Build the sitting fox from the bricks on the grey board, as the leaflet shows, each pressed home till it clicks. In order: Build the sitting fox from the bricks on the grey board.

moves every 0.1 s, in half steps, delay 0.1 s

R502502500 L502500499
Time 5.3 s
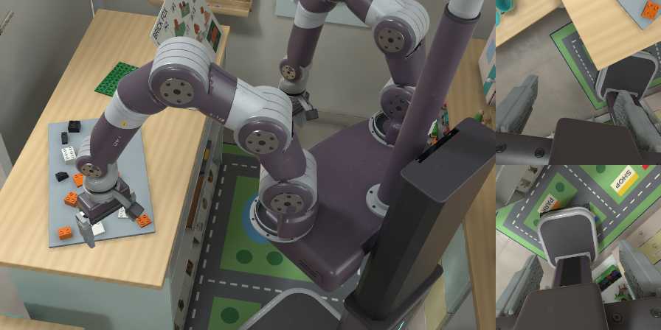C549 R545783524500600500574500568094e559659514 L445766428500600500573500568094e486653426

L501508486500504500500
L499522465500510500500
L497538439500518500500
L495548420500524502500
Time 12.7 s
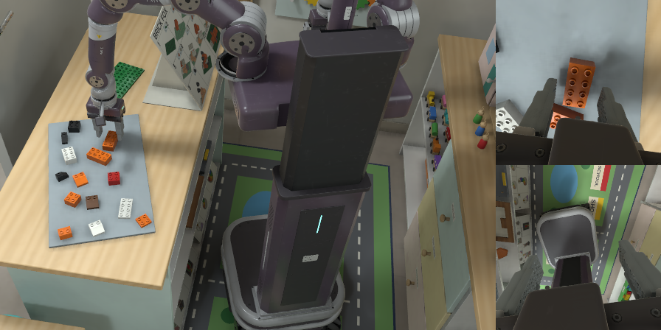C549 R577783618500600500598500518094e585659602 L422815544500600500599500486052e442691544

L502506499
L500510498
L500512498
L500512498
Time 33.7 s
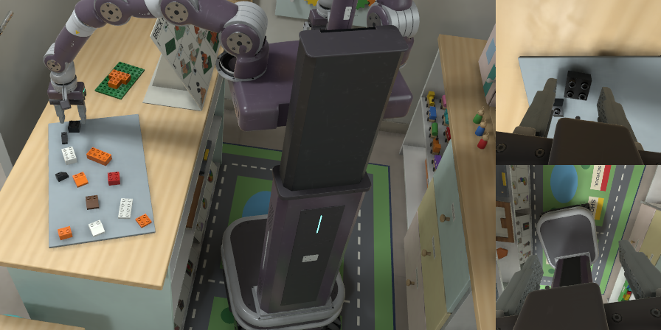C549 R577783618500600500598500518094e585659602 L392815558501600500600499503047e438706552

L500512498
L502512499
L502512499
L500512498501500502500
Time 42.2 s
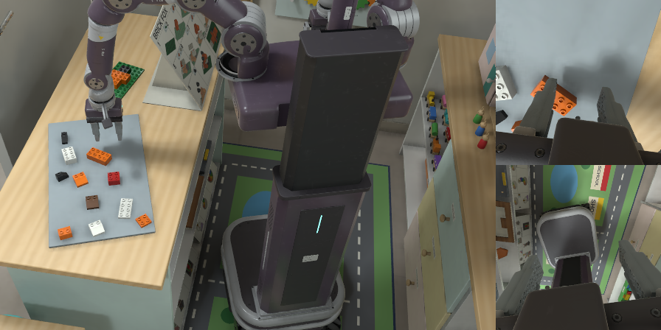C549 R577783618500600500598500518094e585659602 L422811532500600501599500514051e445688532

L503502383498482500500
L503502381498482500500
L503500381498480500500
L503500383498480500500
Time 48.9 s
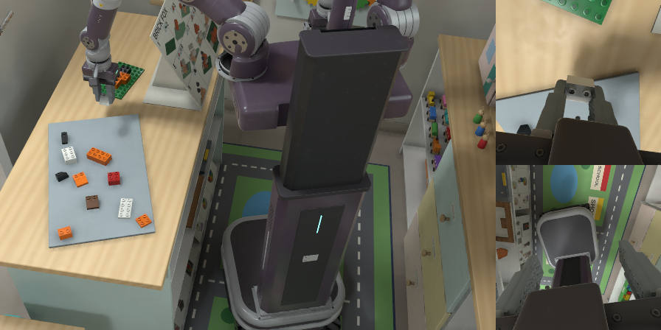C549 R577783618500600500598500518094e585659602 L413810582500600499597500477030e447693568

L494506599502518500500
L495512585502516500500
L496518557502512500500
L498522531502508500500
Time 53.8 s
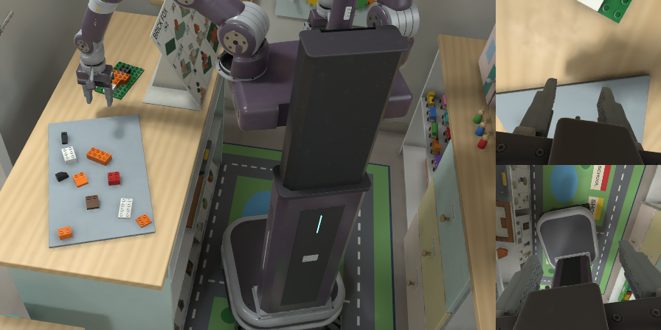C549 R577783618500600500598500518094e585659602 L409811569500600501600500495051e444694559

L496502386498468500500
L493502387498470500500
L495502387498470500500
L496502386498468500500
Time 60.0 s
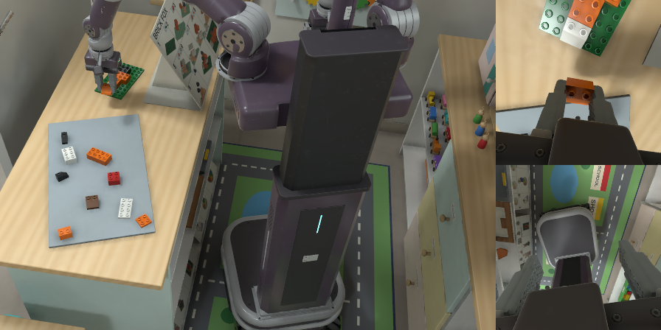C549 R577783618500600500598500518094e585659602 L414808593500600499598500483030e450694575

L512502606502528499500
L510508591502524499500
L507518562504516501500
L504522534503510503500
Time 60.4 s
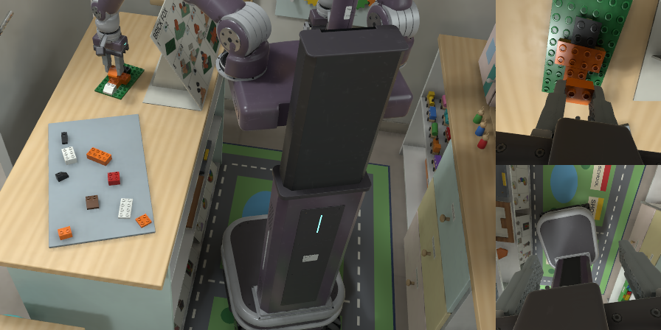C549 R577783618500600500598500518094e585659602 L416810612500600499594499467030e453701584

L503516513502506500500
L501506502500502500500
hold
hold
hold
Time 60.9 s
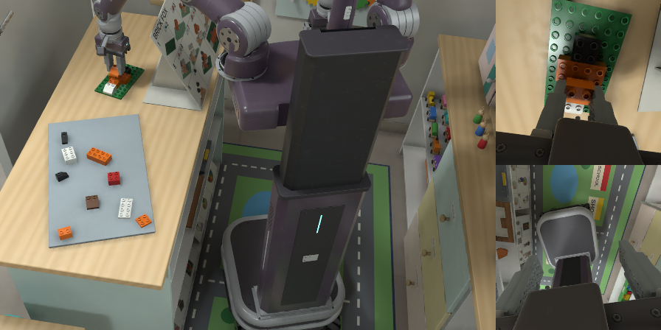C549 R577783618500600500598500518094e585659602 L416812613500600500593500464030e454704585

L502500499
hold
L503498497
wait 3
L500506498
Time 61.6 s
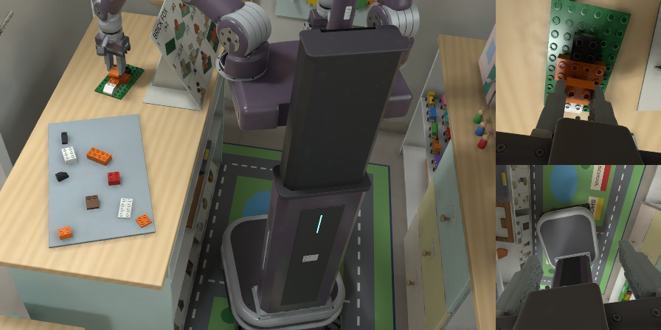C549 R577783618500600500598500518094e585659602 L416812613500600500593500464030e454703585

L500512498502500500500
L500514498
L502512499
L502512499
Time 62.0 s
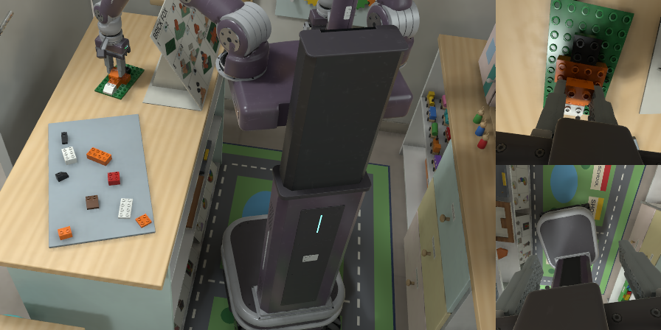C549 R577783618500600500598500518094e585659602 L416815613500600500593500464030e453706585

L502510499
L500506498
hold
L502502499
hold
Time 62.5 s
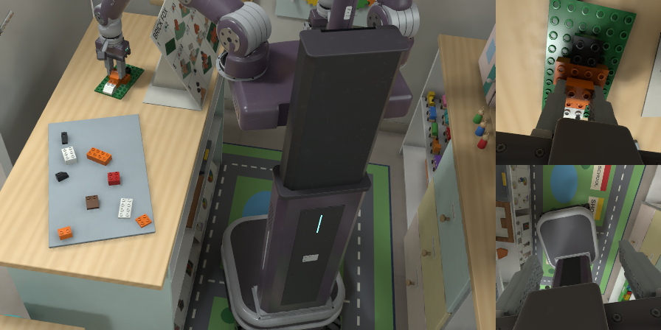C549 R577783618500600500598500518094e585659602 L416816613500600500593500464030e453707585

L502504499
L502512499
L502518499
L502522499
L502518499
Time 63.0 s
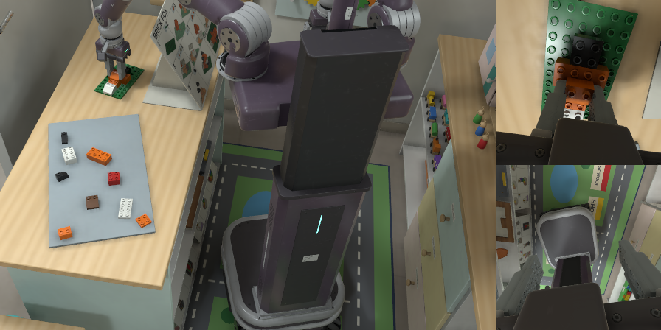C549 R578783618500600501598500518094e585659602 L416817613500600500593500464030e453708585

hold
hold
L500504500500500500510
L502506499500500500509
hold
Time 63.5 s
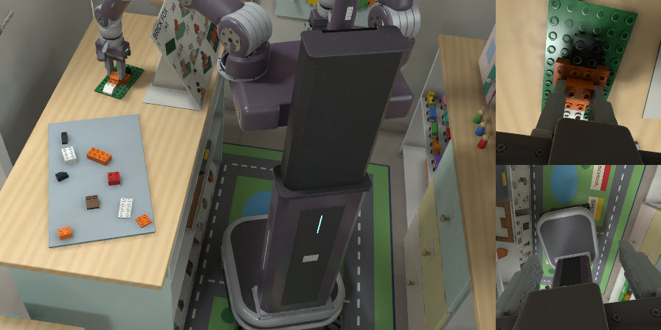C549 R577783618500600500598500518094e585659602 L415817613500600500593500464040e453708585

hold
hold
hold
hold
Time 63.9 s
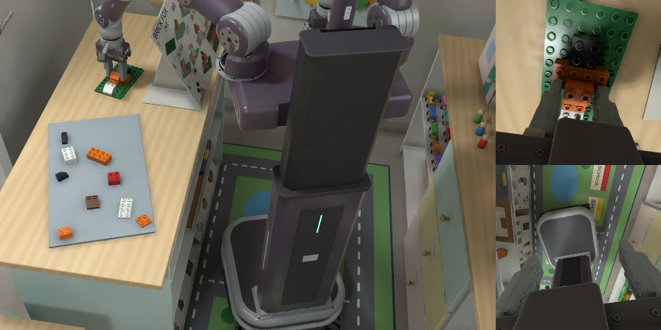C549 R577783618500600500598500518094e585659602 L416817613500600500593500464039e453708585

hold
hold
L501474496
L499452487500498500500
L492448459500490500500
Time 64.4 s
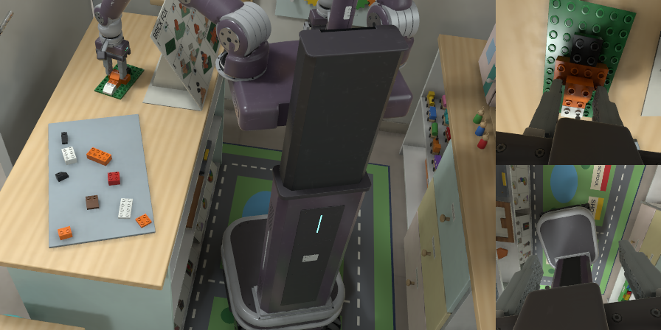C549 R577783618500600500598500518094e585659602 L415812612500600500594501465039e453703585

L485460428500482498512
L478480408499476498500
L474498399498474500500
L474506397498474500500
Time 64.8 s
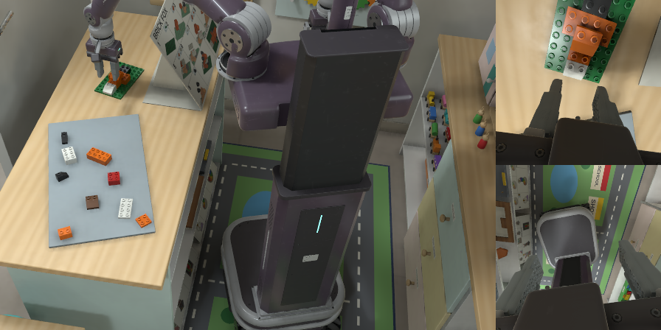C549 R577783618500600500598500518094e585659602 L410807592500600501598500483051e449695574

L477508395500474500500
L476506397500474500500
L474506397498474500500
L474508397498474500500
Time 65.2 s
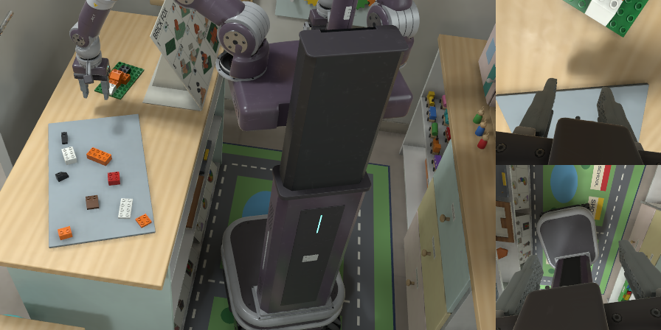C549 R577783618500600500598500518094e585659602 L405808570501600501600499502051e444694561

L476508397498472501500
L476508397498472501500
L474508397498474500500
L474508397500474500500
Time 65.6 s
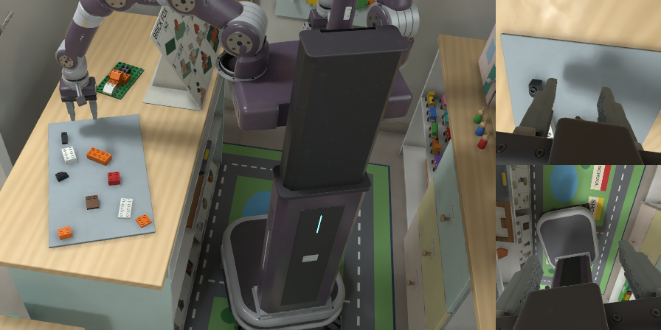C549 R577783618500600500598500518094e585659602 L400810551501600501598499519051e440696547

L476508397500474502500
L478510406498476501500
L481514421498478501500
L487522447498486500500
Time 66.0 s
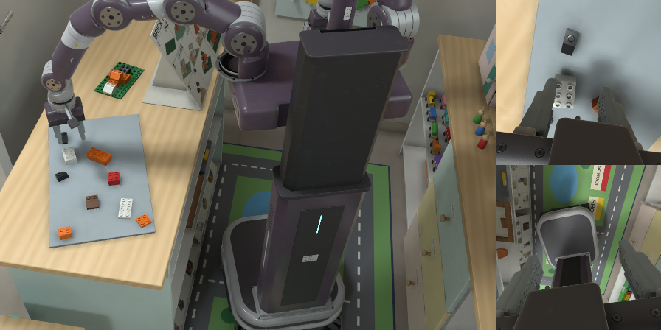C549 R577783618500600500598500518094e585659602 L395812532500600501593500537051e438700535

L493524471500492500500
L499516489500496502500
hold
hold
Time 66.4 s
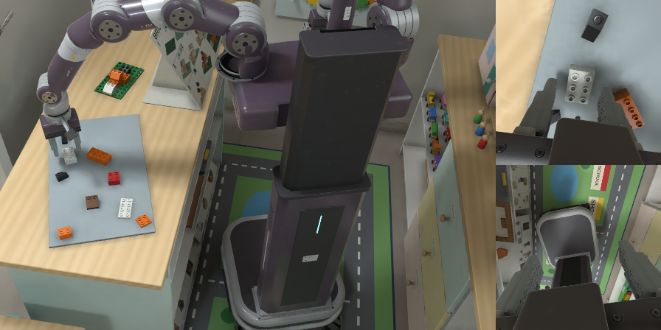C549 R577783618500600500598500518094e585659602 L394815528500600501592500540051e438704532

hold
hold
L502502500
hold
L502502500
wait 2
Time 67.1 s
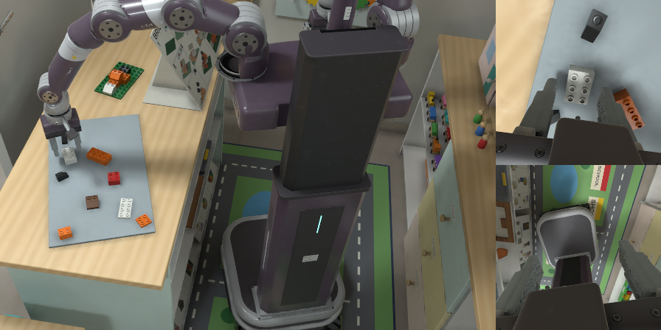C549 R577783618500600500598500518094e585659602 L394815528500600500592500540051e438704532

L502502499500500500496
L502506499
L502510499
L502512499
L502512499500498500500
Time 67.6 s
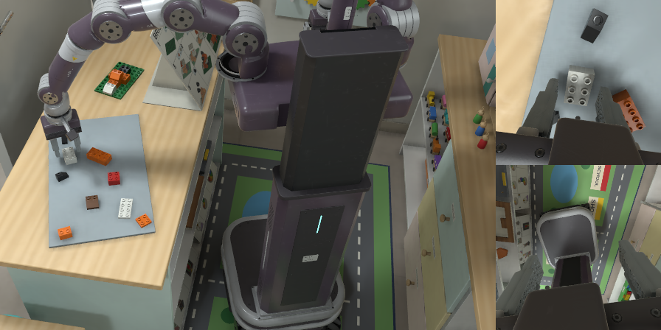C549 R577783618500600500598500518094e585659602 L394817528500600500592500540047e438705532

L502510499
L502512499
L502512499
L502512499
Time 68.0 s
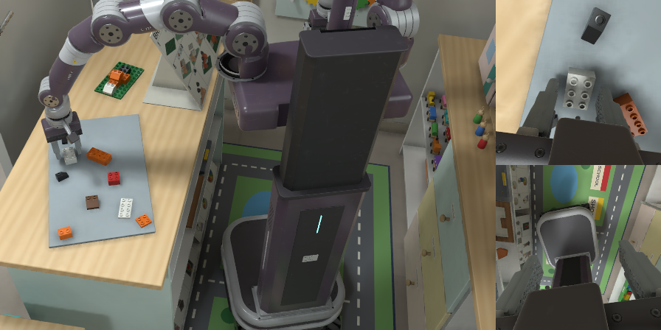C549 R577783618500600500598500518094e585659602 L395819528500600500591500541047e437708532

L502510499498500500500
L502508499
hold
hold
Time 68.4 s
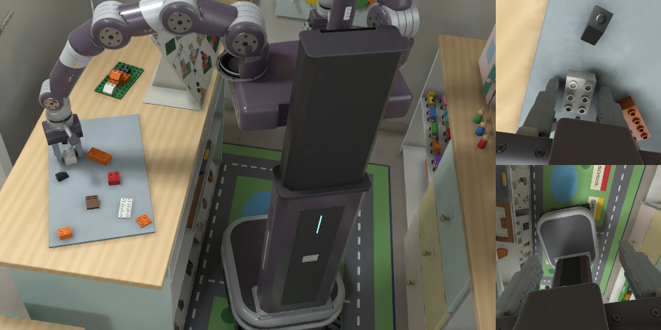C549 R577783618500600500598500518094e585659602 L395821528501600500591499541047e437709532

L502500500500500500460
L502500500500500500460
L500500498502500500462
hold
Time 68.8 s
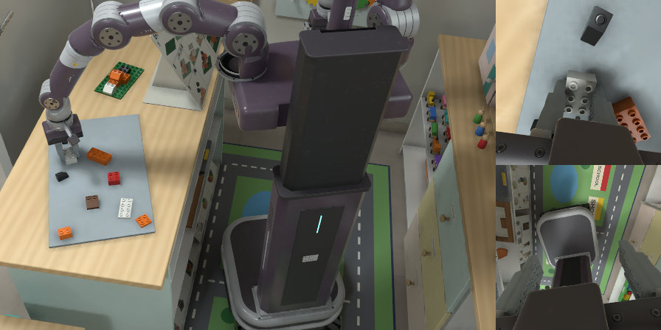C549 R577783618500600500598500518094e585659602 L395821528501600500591499541030e437709532

hold
L502500500
hold
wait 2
L502476500500500502500
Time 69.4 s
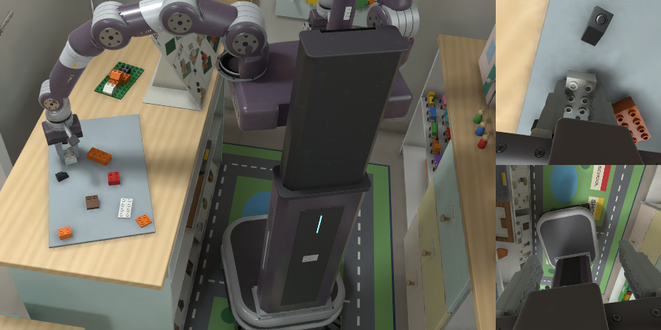C549 R577783618500600500598500518094e585659602 L395821528501600500591499541030e437709532

L504450507
L513440532498508500500
L519446563498516500500
L524466586500522500500
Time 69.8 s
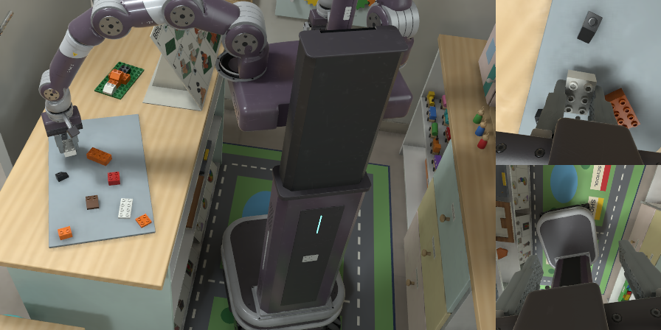C549 R577783618500600501598500518094e585659602 L396811532499600499593501537030e439697537

L529486598500524498500
L530496600500524498500
L530498600502524499500
L530498600502524499500
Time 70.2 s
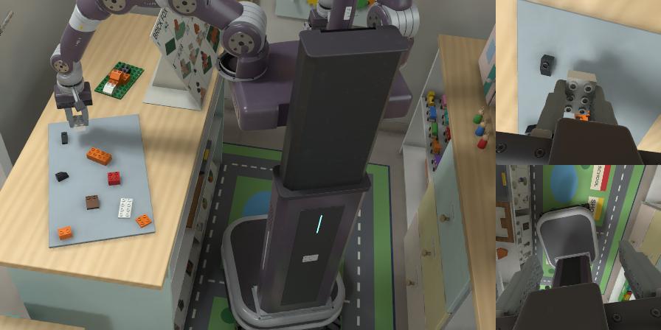C549 R577783618500600500598500518094e585659602 L401807553500600499598501521030e442693551

L530496602502524500500
L530496602502524500500
L530498602502524500500
L530498600502524500500
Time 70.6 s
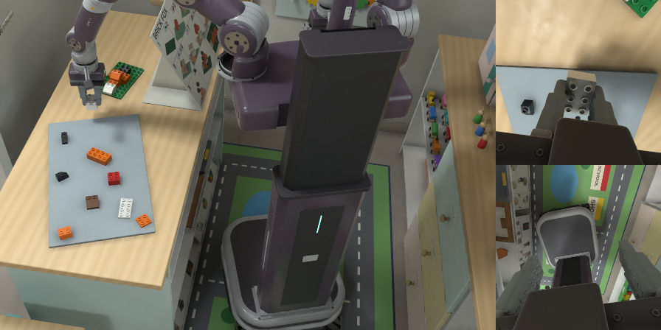C549 R577783618500600500598500518094e585659602 L407807575499600499600501504030e446692565

L530496600502524499500
L530496602502524499500
L530498602500524500500
L528498602500524500500
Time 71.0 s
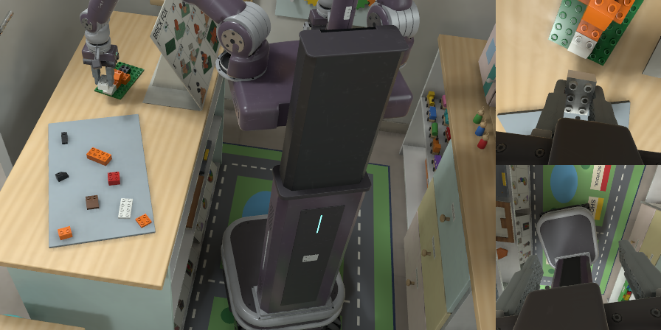C549 R577783618500600500598500518094e585659602 L413806597500600499599500486030e451694578

L529498598502524500500
L528502592502522500500
L525506581502520500500
L515516553502514500500
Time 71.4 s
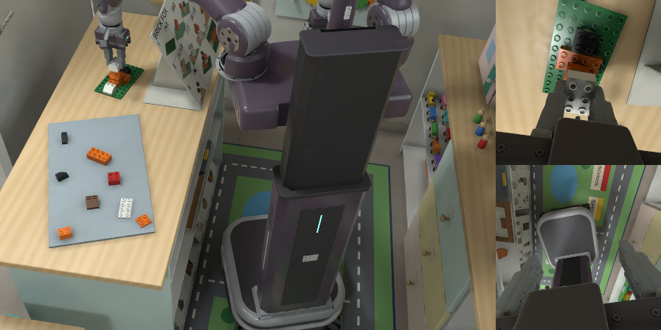C549 R577783618500600500598500518094e585659602 L418806617499600499595500470030e457699588

L508522527502508500500
L504516507
hold
L502500499
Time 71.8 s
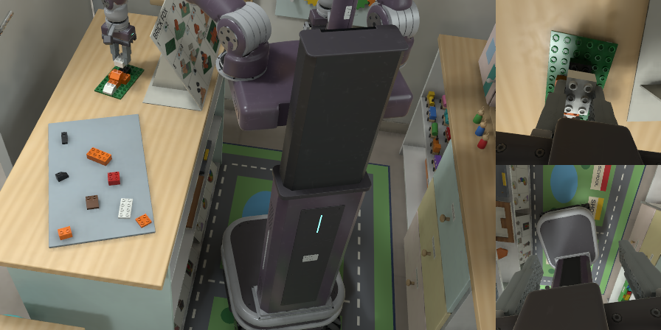C549 R577783618500600500598500518094e585659602 L419809623499600499594500465030e457703590

hold
L502502500
L500512498
L501524496500502500500
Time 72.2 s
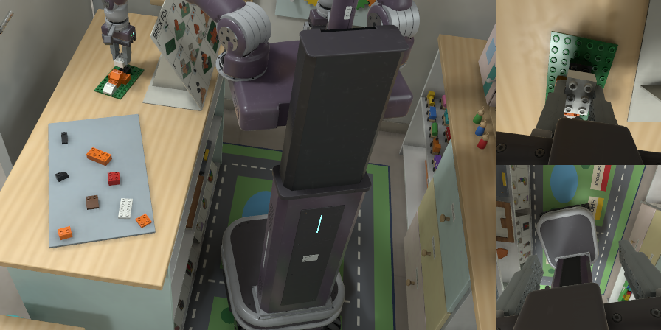C549 R577783618500600500598500518094e585659602 L419809623499600500594500465030e457704590

L501528496
L499524496
L501518496
L503514497
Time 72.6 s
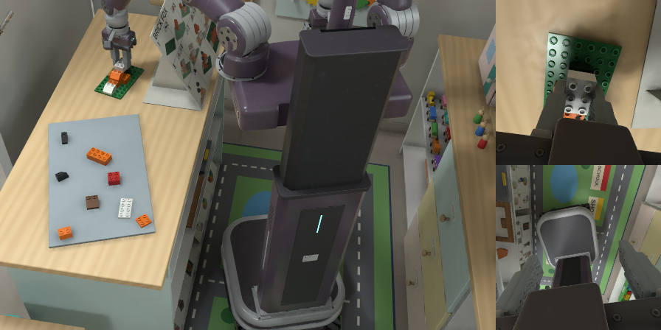C549 R577783618500600500598500518094e585659602 L419815622500600499593500464030e457709590

hold
L500502500
hold
hold
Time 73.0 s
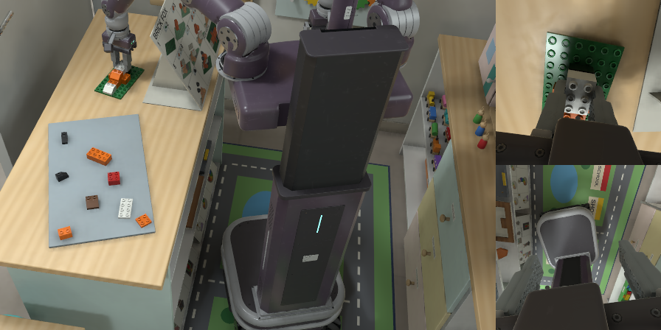C549 R577783618500600500598500518094e585659602 L419816622500600499593500464030e456710590

hold
L502504499
L502510499
L502520499
L502526499
L502526499
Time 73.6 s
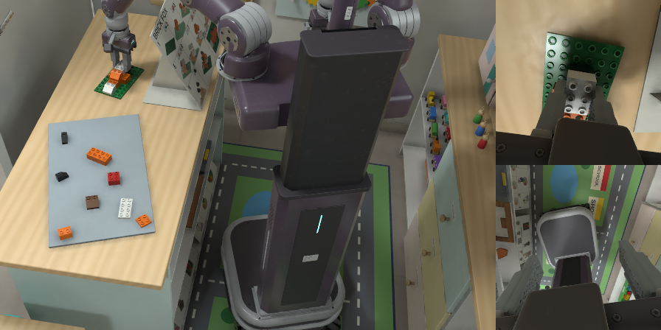C549 R578783618500600501598500518094e585659602 L419817622499600499593501464030e456711590

L502528499
L502530499
L503532497
hold
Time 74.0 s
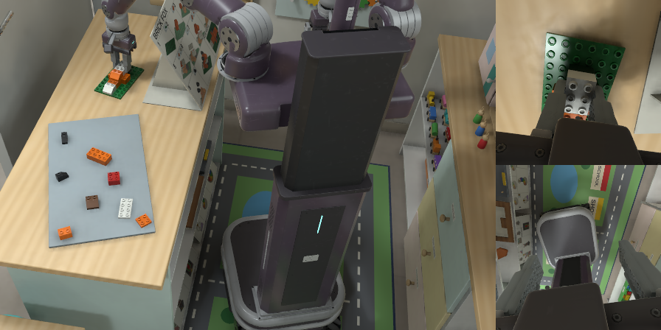C549 R578783618500600501598500518094e585659602 L419817622499600499593501464030e456712590

hold
L500506500500500498510
L502508499500500498509
hold
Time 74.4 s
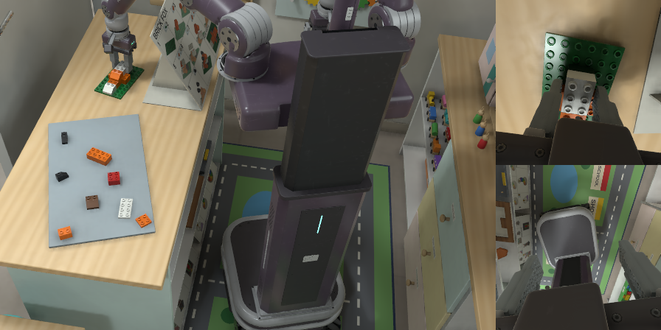C549 R577783619500600500598500518094e585659602 L419818622500600499593500464039e456712590

hold
hold
hold
hold
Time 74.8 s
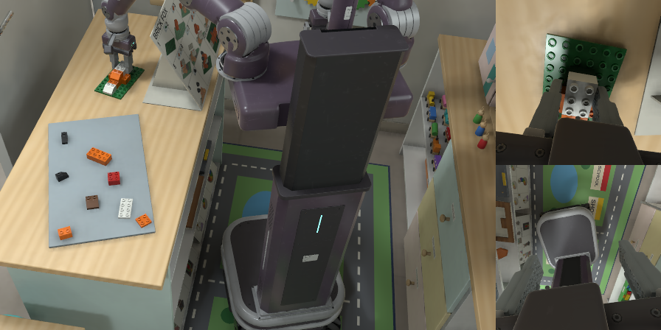C549 R577783618500600500598500518094e585659602 L419818622500600500593500464039e456711590

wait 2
L503474495
L504448484
L507446454500496500500
L514460419500494500512
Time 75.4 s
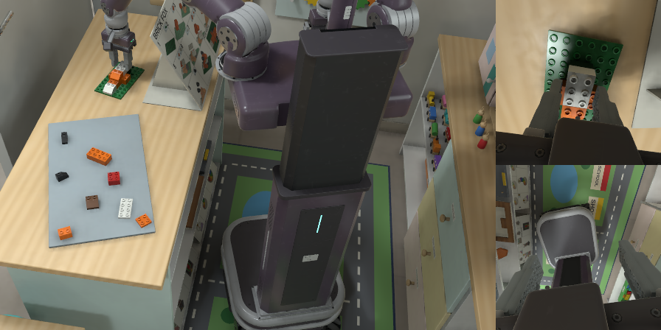C549 R577783618500600500598500518094e585659602 L419810618500600500594500465039e456701588

L517480399500492500500
L517496391498492500500
L518504389498492500500
L518504389498490500500
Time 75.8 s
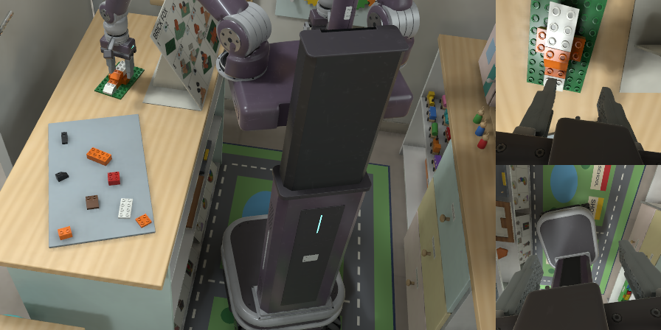C549 R577783618500600500598500518094e585659602 L423807596499600500595501470051e454690577

L518504389498490500500
L518504389498492500500
L518506389500492500500
L518506389500492500500
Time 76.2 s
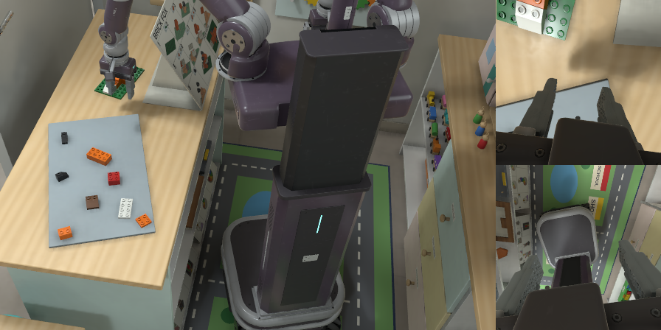C549 R577783618500600500598500518094e585659602 L426808575499600500597501476051e451686563

L518506389498492500500
L520504389498490500500
L518504389498490500500
L518506387498492500500
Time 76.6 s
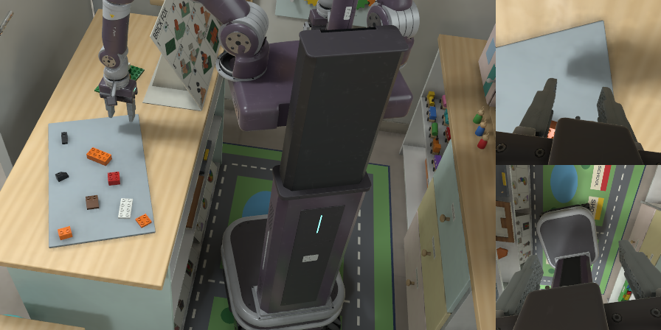C549 R577783618500600500598500518094e585659602 L430809552500600501598500483051e449684547

L518506389498492500500
L518504389498492500500
L518504389498492500500
L518506387498490500500
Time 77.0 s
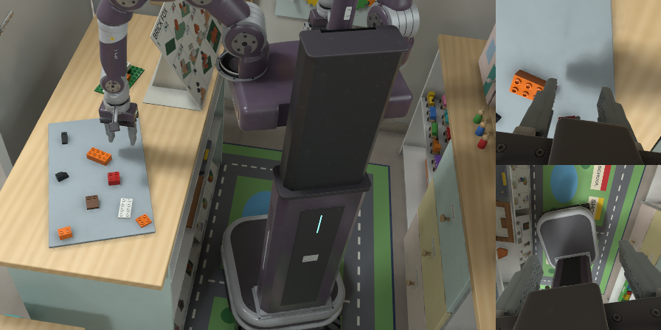C549 R577783618500600500598500518094e585659602 L434809526500600500599500489051e449684529

L518506387498490500500
L518504389500492500500
L516504388500492502500
L515506390498492501500
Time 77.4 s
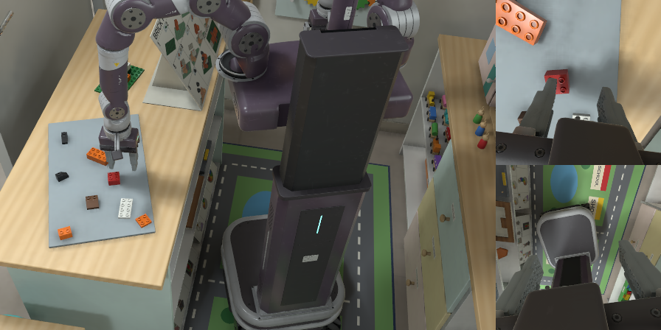C549 R577783618500600500598500518094e585659602 L438810503500600501600500496051e453686510

L516508397498492500500
L515512409498492500500
L511520439
L506526468498496500500
